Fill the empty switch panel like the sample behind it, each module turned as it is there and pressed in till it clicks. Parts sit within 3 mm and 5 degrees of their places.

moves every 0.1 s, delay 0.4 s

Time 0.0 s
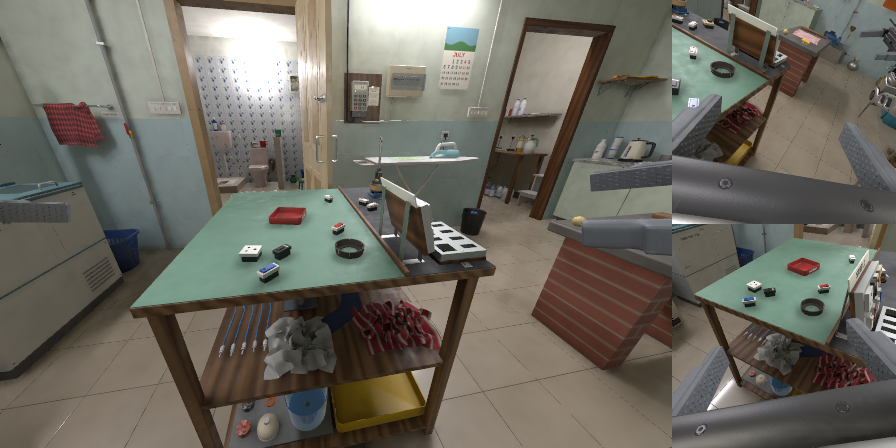C522 R562516300438531572570481569110e622566260 L438519293584522550553490416110e384574238

hold
R500497500 L500497500
R500491500e500491500 L500491500e500491500
R500483500e500483500 L500483500e500483500
R500477500e501476500 L500477500e499477501
R500476500e502475500 L500476500e498476501
R500479500e501478500 L500478500e499479500
R500481500e500481500 L500481500e500481500
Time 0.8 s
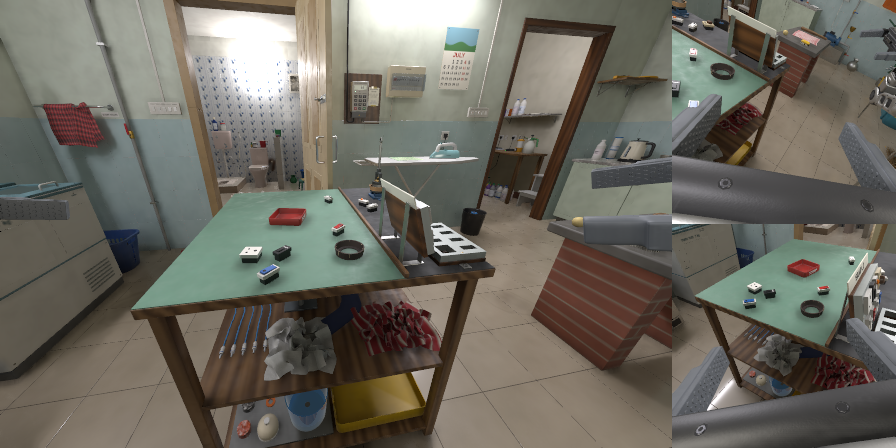C523 R562515300438531572570481569110e622565260 L438519293584522550553490416110e384573238

R500482500e500482500 L500482500e501482500
R500485500e497487500 L500486500e502486499
Re496495501 L500494500e503493498
L500499500
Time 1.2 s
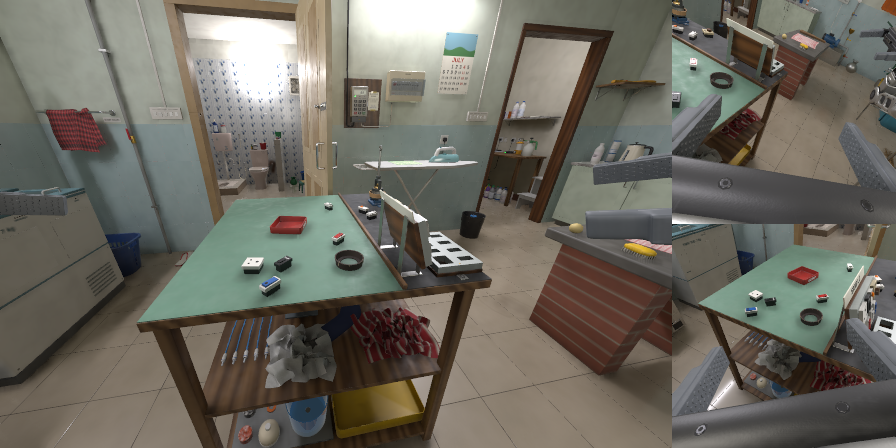C522 R562514300438531572570481569110e623564260 L438517293584522550553490416110e383572239

hold
hold
hold
R498507505499500499500
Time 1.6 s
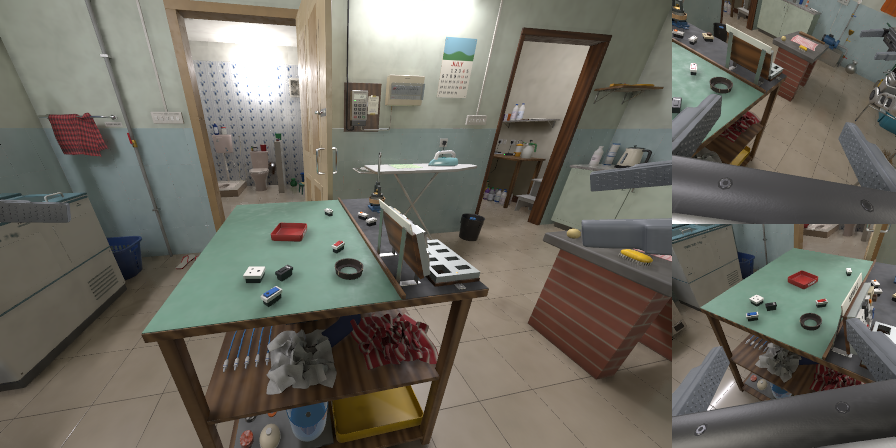C522 R562516300438531572570481569110e622566260 L438519293584522550553490416110e384574238

R496517513498500499500
R495528523496499498500
R493536532494499497500
R486541536494499496500
R478543536494499496500
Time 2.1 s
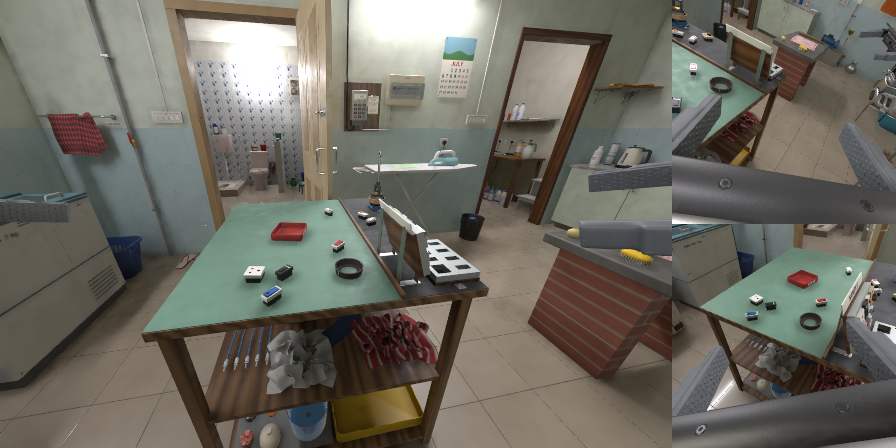C522 R561517300438532572570481569110e622567260 L438519293584522550553490416110e384574238

R468541533493499496500
R461536528494499496497
R464527519495499497500
R471518510496499498500e513461507
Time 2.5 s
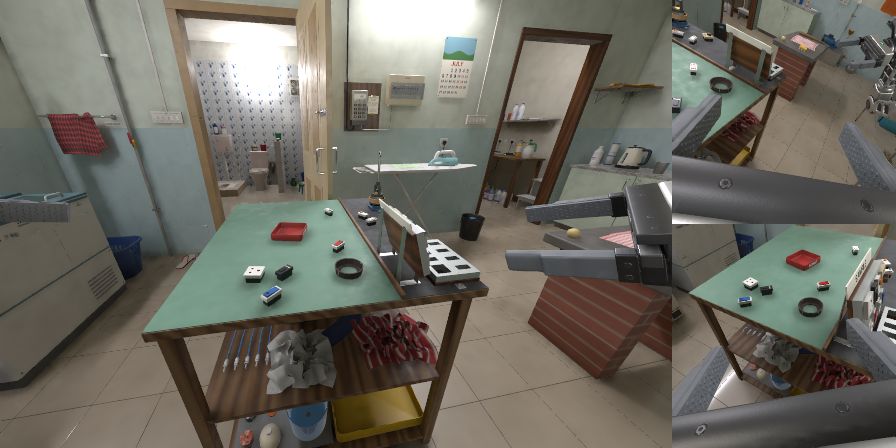C522 R557532313438540568568484571110e618575259 L438519293584522550553490416110e384574238

R475513506497500498500e508465511
R475513505497500498496e494490524
R466516504496500498500e474519543
R456518501494499497500e458528555
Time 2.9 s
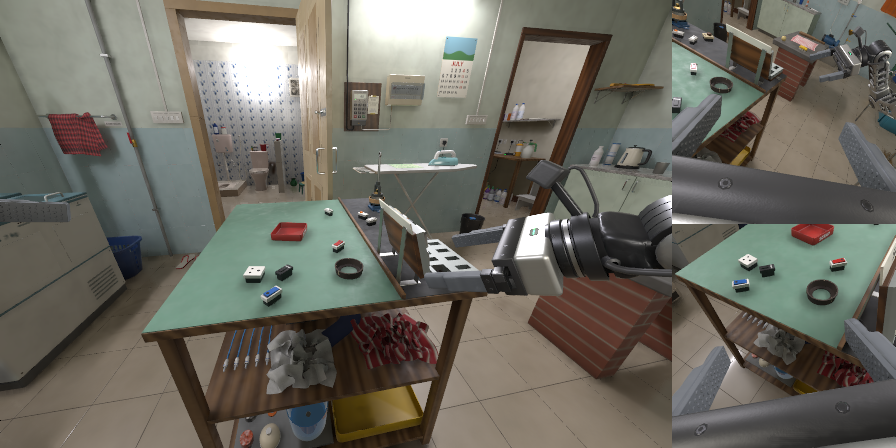C522 R544547325440549563566486574107e622567260 L438519293584522550553490416110e384574238

R450519506494499496497
R449520519493499495500
R449521527492498495496
R450522530493498495500
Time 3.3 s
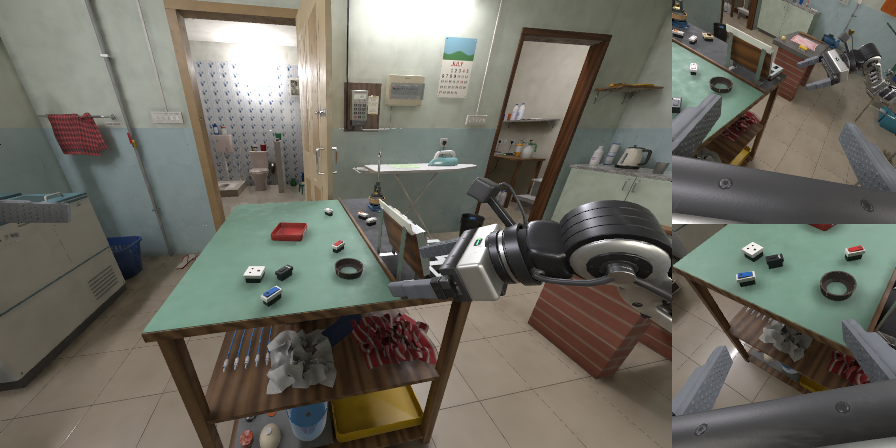C522 R530555328441555559565489575103e619563271 L438519293584522550553490416110e384574238

R451522530493499495497
R451522530493499495500
R450522531493498495496
R451522531493499496500
